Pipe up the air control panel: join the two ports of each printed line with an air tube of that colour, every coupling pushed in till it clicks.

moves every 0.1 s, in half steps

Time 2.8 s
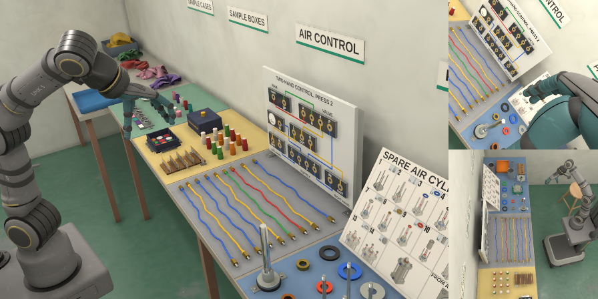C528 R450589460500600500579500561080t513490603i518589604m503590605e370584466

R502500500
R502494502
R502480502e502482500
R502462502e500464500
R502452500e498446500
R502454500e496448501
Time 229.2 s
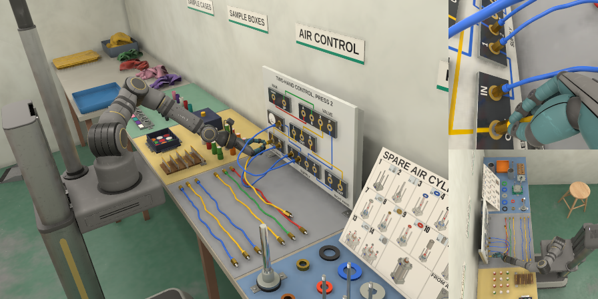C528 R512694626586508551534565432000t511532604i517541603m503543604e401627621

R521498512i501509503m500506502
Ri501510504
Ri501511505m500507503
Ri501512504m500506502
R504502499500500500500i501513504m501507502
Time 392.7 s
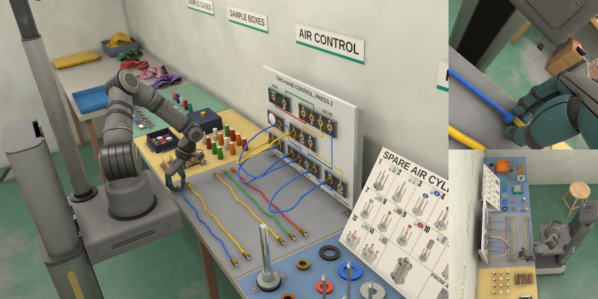C528 R430713591508600498408507462013t513528605i518554606m504553606e406606578

Rt502517494i499488496m500495498
Rt502518493i499486495m500494497
R502500500500500500500t501516494
Ri499488496m500493498
Ri499487496
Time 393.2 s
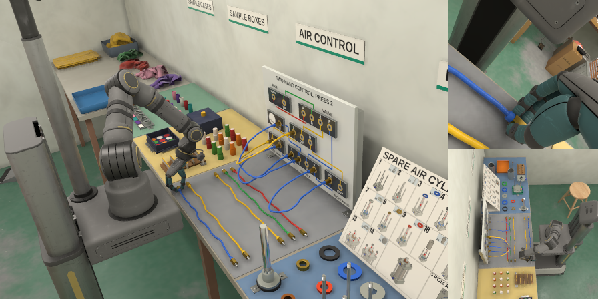C528 R430713591508600498408507462009t513530604i518552605m503552604e406606578

Ri500488496m500494498
hold
hold
hold
hold
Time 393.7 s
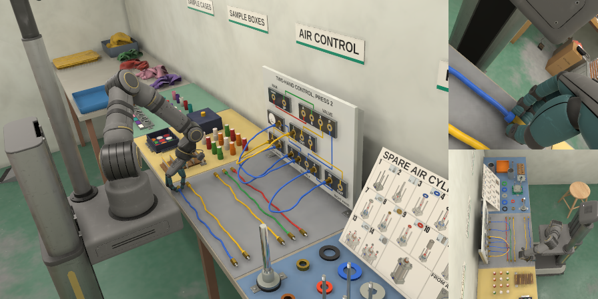C528 R430713591508600498408507462009t513530604i518551605m503552605e405606578

Ri499490496m501495498
Rt500508497i499495498m500498499
Rt500499500i500501500m499500500
Rm500501500
Rt500499500i500502500m500502500
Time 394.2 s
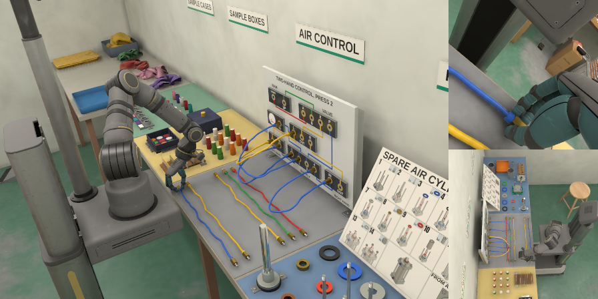C528 R430713591508600498408507462012t513528604i518552605m503552605e405606578

Rt500499500i500502500m500503500
Rt500497500i500504500m500504500
Rm500504500
Ri501504500m500504500
hold
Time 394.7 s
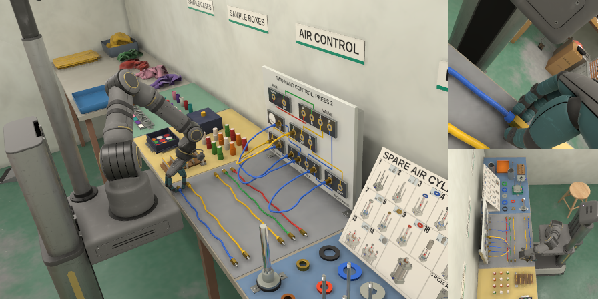C528 R430713591508600498408507462018t512525604i518556605m503556604e405606578

hold
Ri500502501
Rm500501501
hold
Rm500499501
R502494498m500499500
R504482499i500501500
R506468499i500499500m500499500
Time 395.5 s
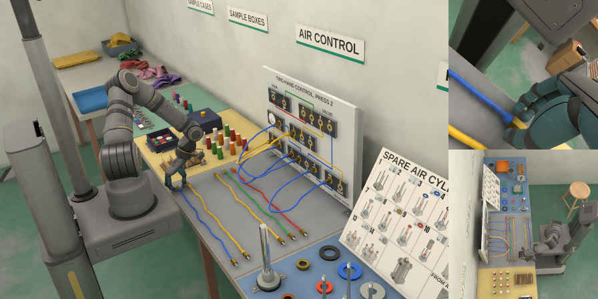C528 R430712591508600498408507462020t512525604i519558605m503557605e405605578

R506452499t500498500i499498500
R504446499
R502446500
R502460500
R500476498500500500500t500499500
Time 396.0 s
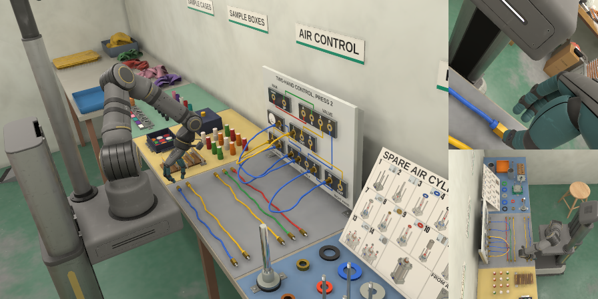C528 R431702591508600499408507462021t512523604i518556605m503556605e404599573

hold
hold
hold
R502520500
R502540500
R504558499
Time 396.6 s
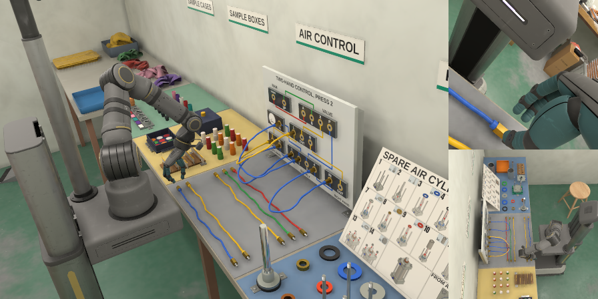C528 R431704591508600498408507462022t512522604i518556605m503556605e405600574

R504562499498500502500
R504554499
R504542499
R504524499
hold
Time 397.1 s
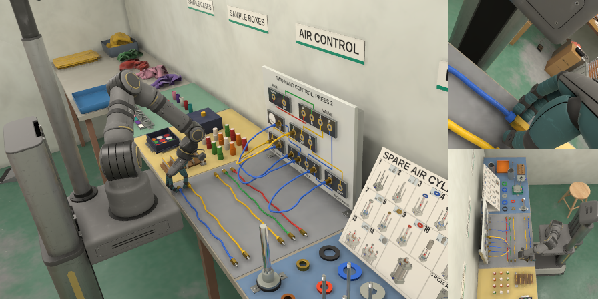C528 R431713591507600497408505462021t512522604i518555605m503556604e407607578

R504512499i500501500m501501501
Rm501502501
R504512499502500498500i500502500
Ri500502501m501503502
Ri500503501
hold
R504510499t500505500i500498501m500498501
R504508499
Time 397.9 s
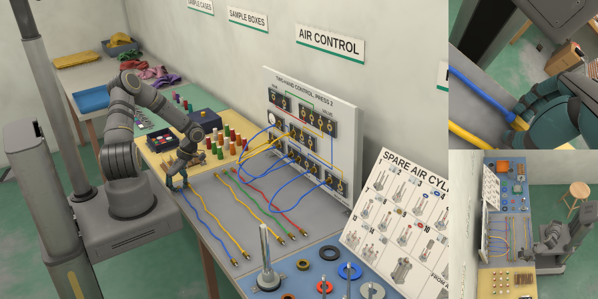C528 R431713591506600498408505462020t512523604i518555604m504555604e407607578

R504506499m500497501
Rt500504500i500497500m500497501
Rt500504500i500496500m500496501
Rt500499500
Rt500501500i500499500m500501500
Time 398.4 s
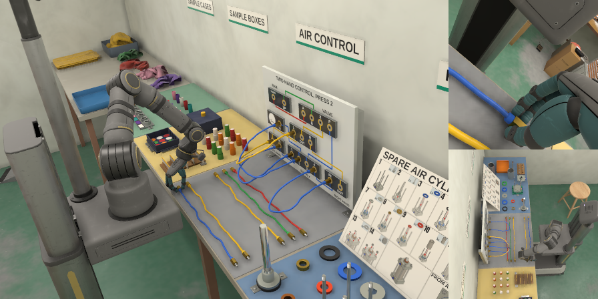C528 R430713591506600498408505462013t512527605i518553606m504553605e407606578

Rt501508497i499496498m500498499
Rt502516495i499492497m500496499
Rt502519493i499488496m500494498
hold
Rt502515494
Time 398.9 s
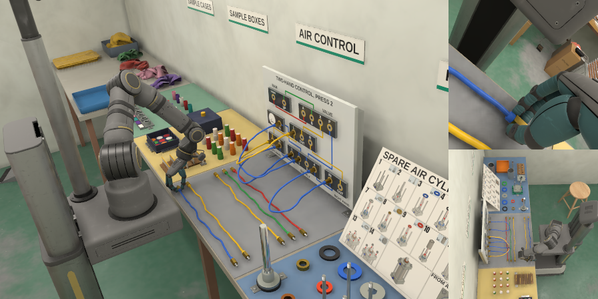C528 R430713591507600498408505462010t513530604i518553605m503553605e407606578

Rm500493498
hold
Rt501514495
hold
hold
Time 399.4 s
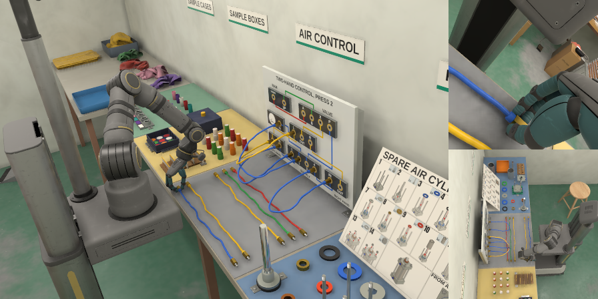C528 R430713591507600498408505462010t513530604i517553605m503553605e407606578

R502500500500500500500
hold
hold
hold
Rt501516494m501495498
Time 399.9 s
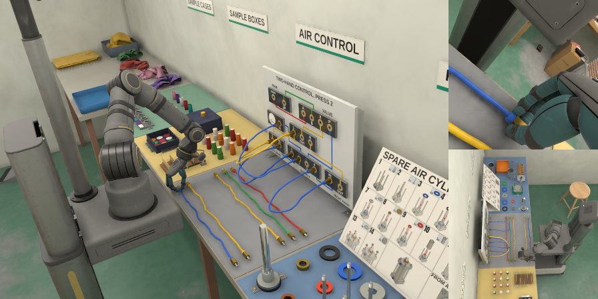C528 R430713591506600498408505462009t512529604i517551605m503552604e407606578

hold
hold
hold
Rt501511496i500493498m500497499
Rt500503499i500498500m500499500
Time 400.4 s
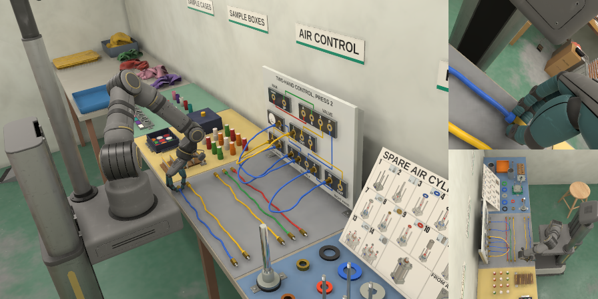C528 R430713591507600498408505462010t512529604i518551605m504552604e407606578

Rt500499500i500501500m500501500
Rt500499500i500502500m500502500
Rt500499500i500503500m500502500
Rt500498500i500503500m500503500
Rt500498500i500504500m500504500
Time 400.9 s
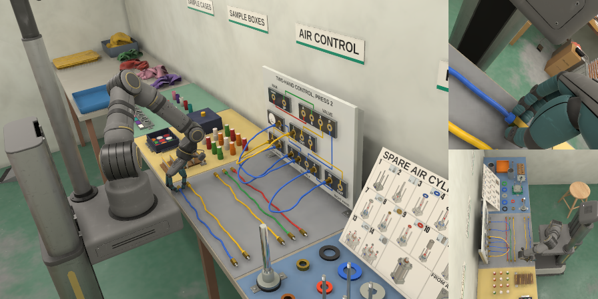C528 R431713591507600498408505462015t512526604i518554605m504554604e407606578

Rt500498500
Ri500503500m500503500
hold
hold
Rm500501501
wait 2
R502498498i500499501
R504488499i500498500
R506476501502500498500
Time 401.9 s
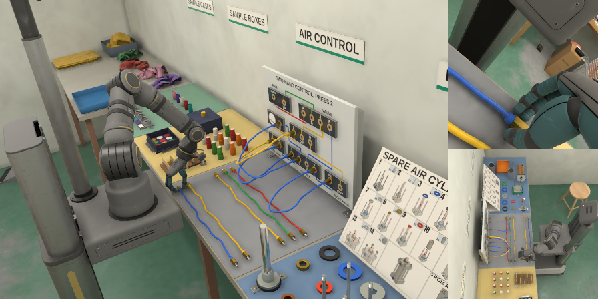C528 R430713591507600498408505462019t512525604i518557605m504557605e407606578

R506458501t500498500m500499500
R504448499i500501500
R502446500500500500500t501498500
R502452500
R502468500t501499500
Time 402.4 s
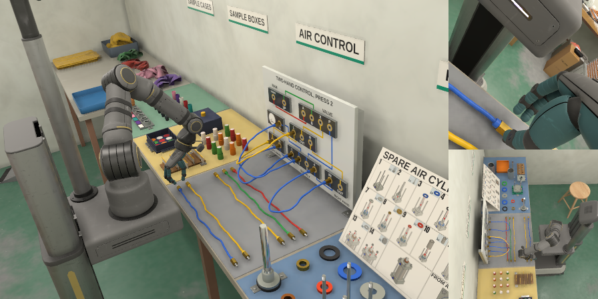C528 R431705591508600498408506462020t512523604i518556605m504556605e405600574

hold
hold
hold
R500502498
R495518497502498498500
R491536496501496496500
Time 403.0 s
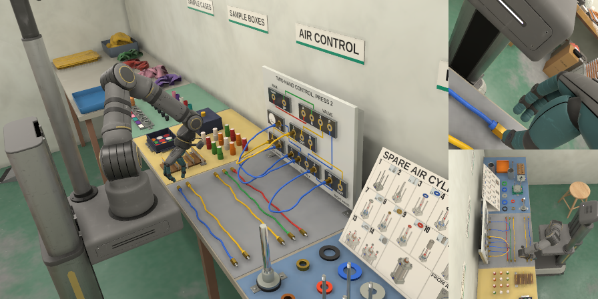C528 R431702591508600498408506462021t513522604i518556605m504556605e405599573

R493552495
R495558495501498496500
R501552496
R502540498
R504524499
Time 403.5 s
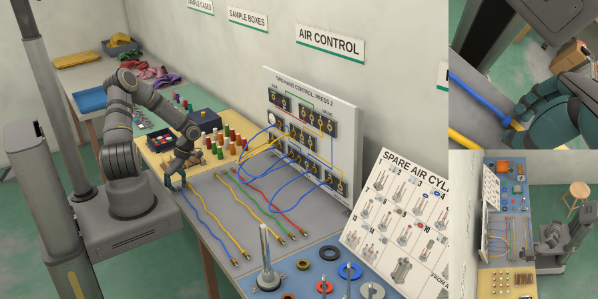C528 R430713591510599499409509460021t513522604i518556605m504556605e405604577

R502512500
Ri500501501m500501501
hold
Ri500502501m500502502
Ri500503501m499503502
Rt500505500i500498501m500497501
R504506501i500497501
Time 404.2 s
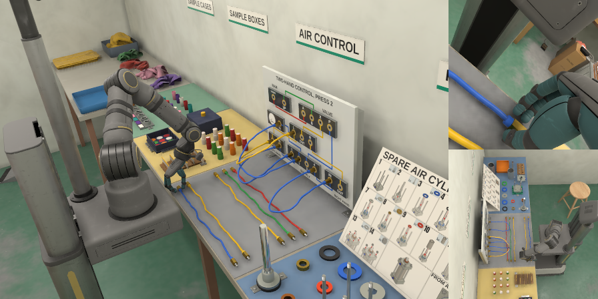C528 R429713590510600499409508460018t513524604i518554605m504554605e405605577

Rm500497501
Rt500504500i500495500m500496500
Rt500501500i500499500m499500500
Rt500507498i500494498m500498499
Rt501514495i500490496m500497498
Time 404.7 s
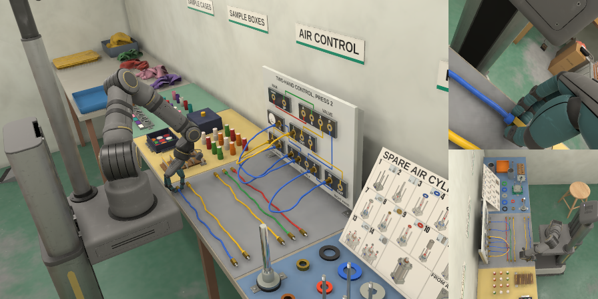C528 R429713590510600499409508460013t513527604i518553606m503553605e405605577

Rt502517493i499487495m500495498
R502500500500500500500t501515494m500494498
hold
Ri500487496
Rt501515495i500488496
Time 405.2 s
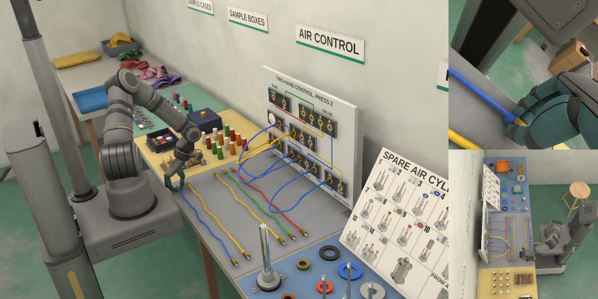C528 R429713590509600498409508460009t513529603i517551605m503551604e405605577

hold
Rt501508497i499495498m500498499
Rt500501500i499501500m500501500
Rt500499500i500502500
Rt500499500i500502500m500502500
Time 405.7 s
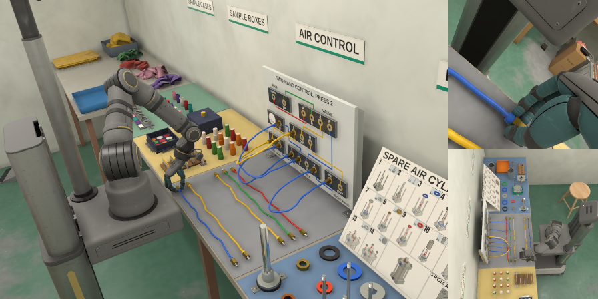C528 R429713590510600499409508460012t513527604i517552605m503552604e405605577

Rt500498499i500503500m500503500
Rm500503500
Ri500503500
Rt500499500
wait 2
Rm500501500
hold
R504494499
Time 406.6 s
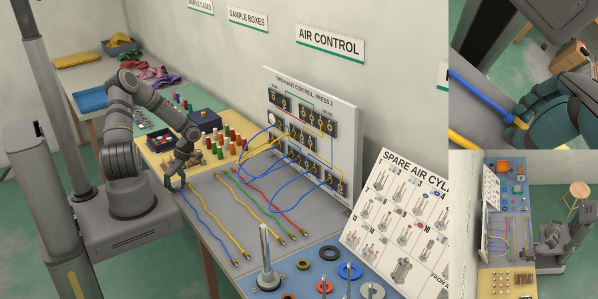C528 R429713590510600499409508460017t513525603i517555605m503555604e405605577

R504482501502500498500
R506466501t500499500
R504452499t500498501m500500501
R502446498m500501501
R502448498t500498501
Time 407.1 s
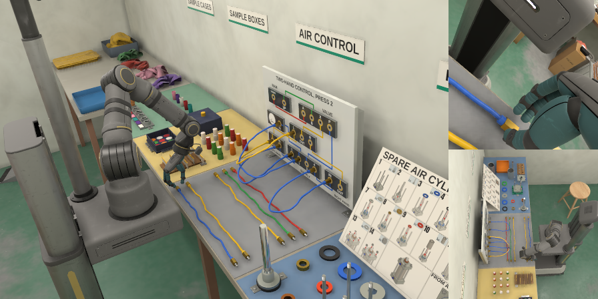C528 R430707591511599499409510460020t513523604i517556605m503556605e404600574

R502458500
hold
Ri500501501
hold
hold
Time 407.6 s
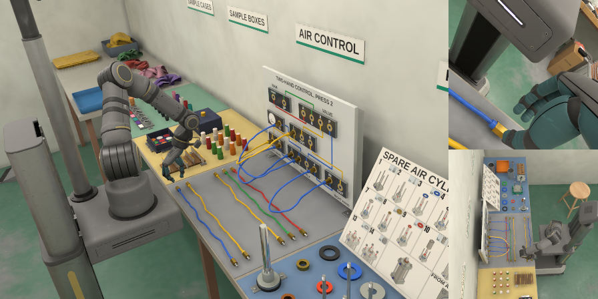C528 R430701591511599499409510460022t512522605i517557606m503556605e404597571

R502518498499496504500
R502538500498494509500
R502556500498494509500
R504562499497496507500
R504554497
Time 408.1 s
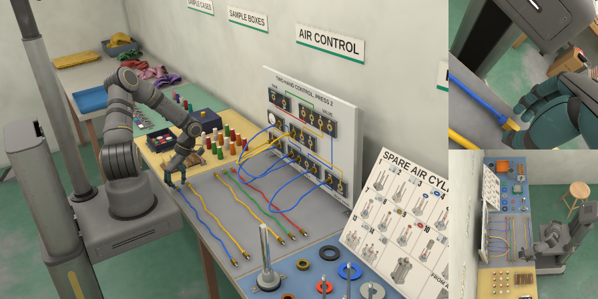C528 R430710591507600498410505457022t512522605i517557606m503556605e406603576

R504542497500498502500
R504526499
R502512498
hold
hold
R504508499t500503500i500498500m500499501
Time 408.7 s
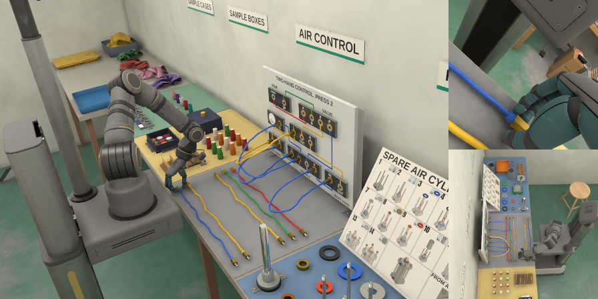C528 R430713591505600498410504457020t512522605i517555605m503555605e407606578

R504506499t500505500i500496500m500496501
Rt500505500
Rt500505500i500496500m500496500
Rt500504500i500495500m500495500
Rt501506498i500496498m500498499
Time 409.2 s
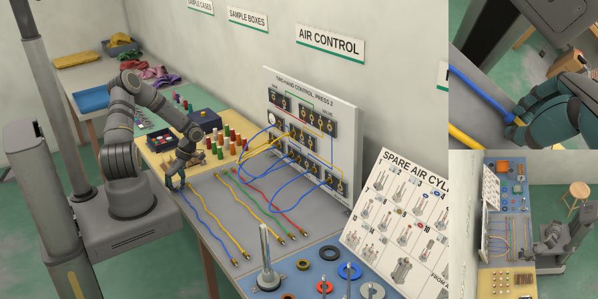C528 R430713590505600498410504457013t513527605i517553606m503553605e407606578

Rt501513496i500491497m501496499
Rt502518493i500487495m501495498
R502498500500500500500m501494498
Rm500493498
hold
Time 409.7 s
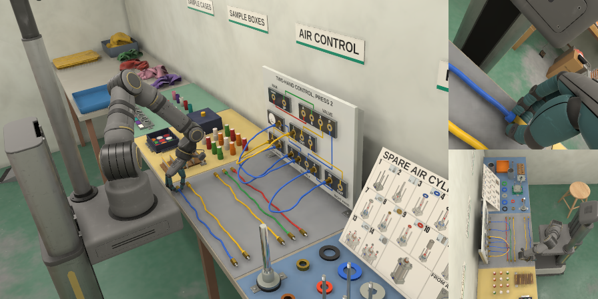C528 R430713591505600498410504457009t513530604i518551605m504552605e407606578

hold
Rt501510497i499493498m500497499
Rt500502500i500499500m501500500
Rt500499500i500501500m500501500
Rt500499500i500502500m500502500
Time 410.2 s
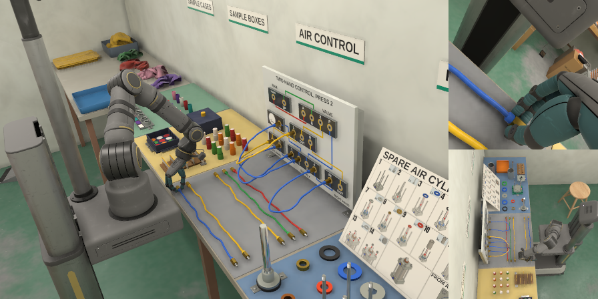C528 R430713591505600498410504457012t513528605i518552605m504553605e407606578

Rt500499500i500502500m500503500
Rt500498500i500503500m500503500
Rm500503500
hold
hold
Ri500499500
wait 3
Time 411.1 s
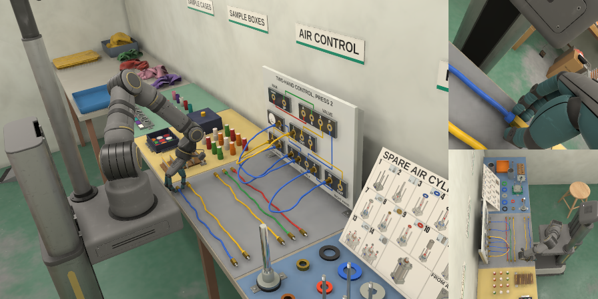C528 R430713591505600498410504457017t513526605i518555605m504557605e407606578

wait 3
R502496500
R504486499
R506472499t500499500
R504456499t500497500i500501500m500499500
R504448499
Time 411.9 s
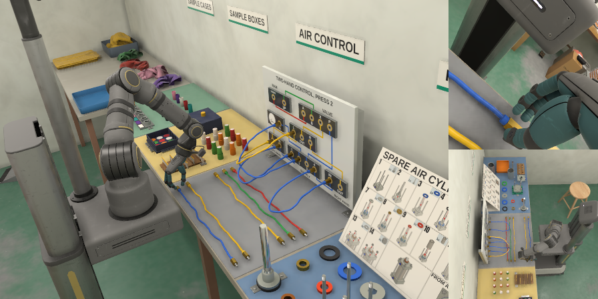C528 R430710591505600498410504457018t512525605i518555605m504557605e407604577

R502446500i500502500m500500501
R502454498
Rt500499500m500501500
R502486498
hold
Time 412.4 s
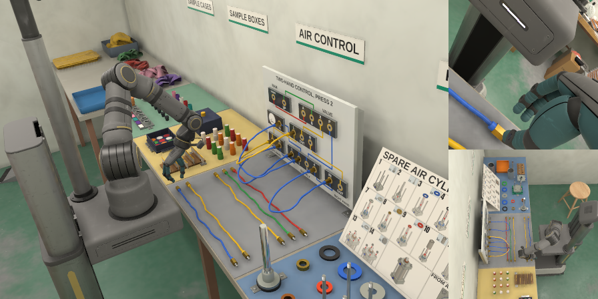C528 R430702591505600498410504457022t512522605i518557605m504557605e406599573

hold
hold
R500518500501500496500
R498538500503498493500
R500556500503498493500
R502560500503498495500
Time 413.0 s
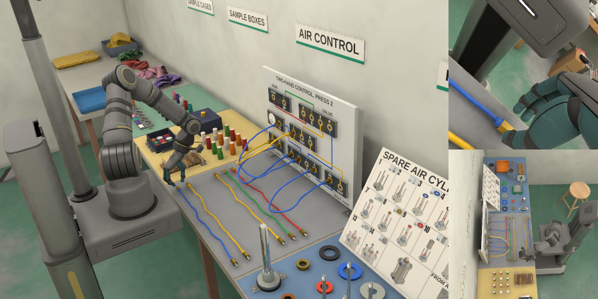C528 R430708591508600499410507456022t512522605i518557605m504557605e406601574

R504552499
R504540499
R504524497
hold
hold
R504508499500500498500i499501501
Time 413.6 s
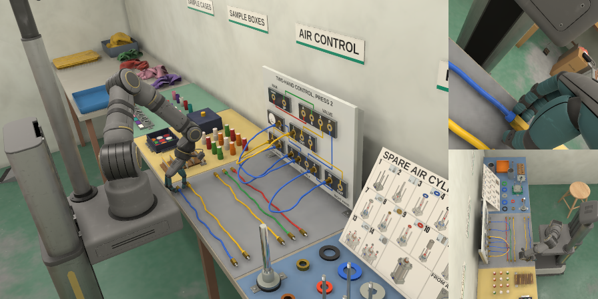C528 R430713591508600499410507456021t512522605i518556605m503556604e407605577

Rm500501502
hold
Ri500502501m500502502
Rt500506500i500497501m500497501
R504506501m500496501
Ri500496500
Rt500504500i500495500m500495500
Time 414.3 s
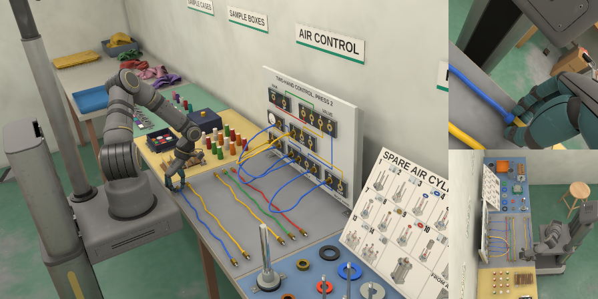C528 R430713591508600499411507456014t512527605i518553606m503554605e407605577

Rt501504499i500496499m500499500
Rt501511496i500492497m500497498
Rt502517493i499487495m500495497
Rt502517493i499485494
Rt501515494i499486495m500494498
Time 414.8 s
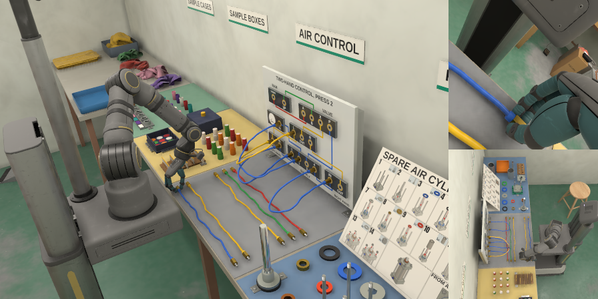C528 R430713591509600499411507456009t513531603i518553605m503553605e406605577

R509496502
R510474500
R523450495504506497500i500486495m501494498
R548430486506518499500
R581426475508530498500
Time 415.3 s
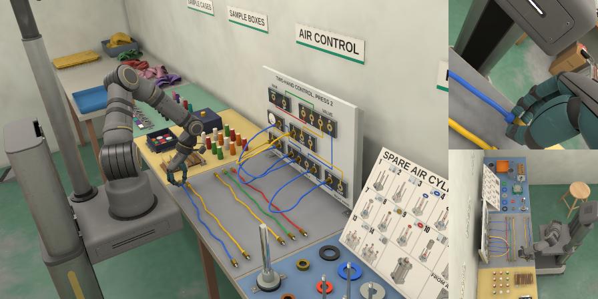C528 R434706590510600500409509461009t512529604i519551605m504552604e407601574

R606434469508540498500t502516494i499489496m500495498
R617440465510544498500
R623446464509546496500e556490484
R625448463509548496500
R625448463509548496500
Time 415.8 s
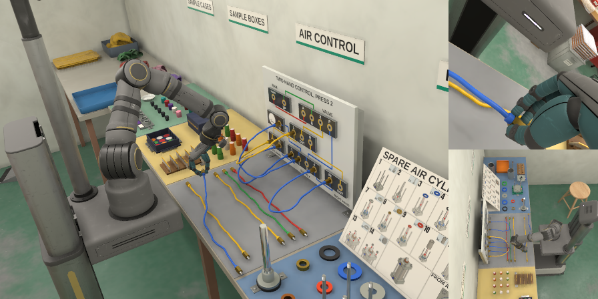C528 R458694584512599503401513492009t512529604i519550605m503552604e418596570

R625450463510548498500
R625450463512546498500
R625452463511548496500
R628456465511550494500
R630464466511552494500
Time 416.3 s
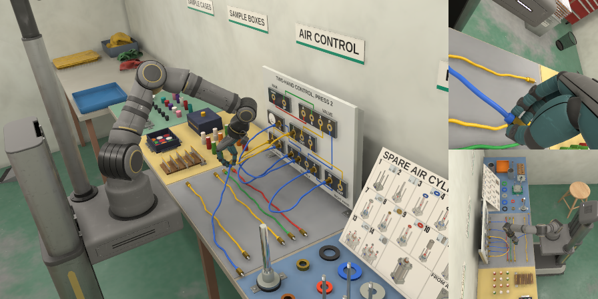C528 R481685578516599506404514523009t512529604i519550605m503552604e431598566

R629478471511554492500
R628494477511556492500
R623510482510558488500
R620522489510558488500
R620528495509558486500
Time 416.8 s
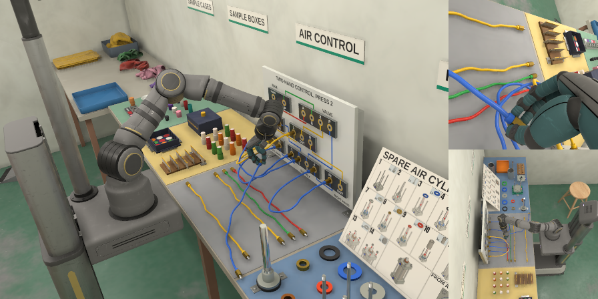C528 R510684573525597504423517562009t512529604i519550605m503552604e446605562

R620532505509558486500
R621534520507556486500
R611532530506550489500t503517493
R595528535503542493500
R568520531503530495500
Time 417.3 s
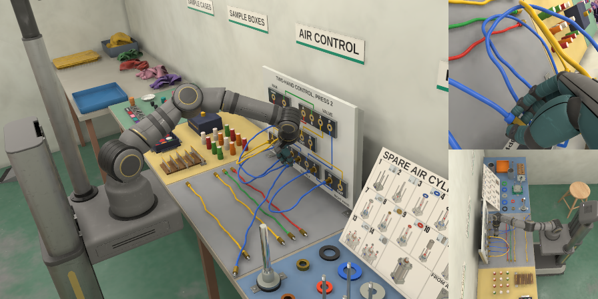C528 R531690576532595498449518584009t512529604i519550605m503552604e457616559

R539512520
R517504511
hold
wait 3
R500500500
R502504498
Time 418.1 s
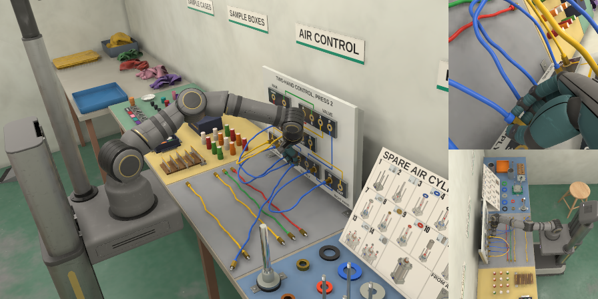C528 R536691579533594497455518588009t512529604i519550605m503552604e459620558

R507516492
R514524489
R520528490
R525524495502502500500
R527514502
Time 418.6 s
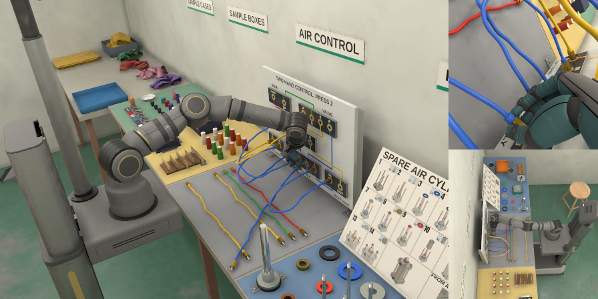C528 R538695578533595497456518588009t512529604i519550605m503552604e462624556

R524506505
R515502505500500500500
hold
hold
hold
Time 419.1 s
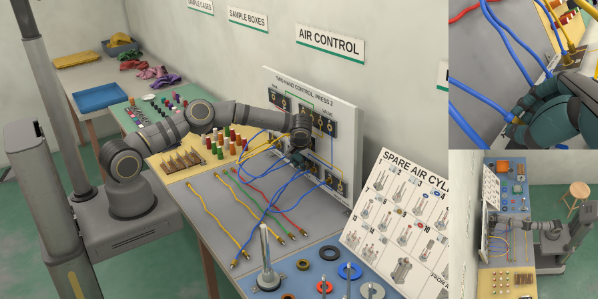C528 R541696578532595497456517588009t513529604i519551605m504551604e465628553

hold
R500498502t502515495i498490497m500497499
Rt502513495i498492497m500498499
R500494502t502511497i499493498
R500492502t501510497i500494498m500499500
R500490502t501509497
R500488502t500509497
